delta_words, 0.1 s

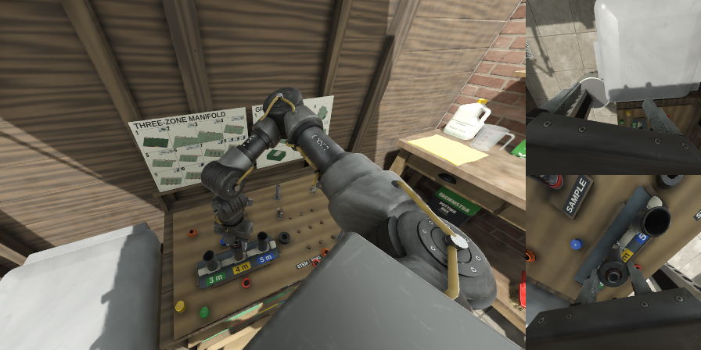R -89 560 309, 0 100 0, 96 0 -29, 47. L -522 347 -22, 0 100 0, -7 0 100, 110. Base. Camera 693, 0 64 77, 100 0 0

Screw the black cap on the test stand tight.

R right 0 cw 27 close 5 L right 0 B500500500
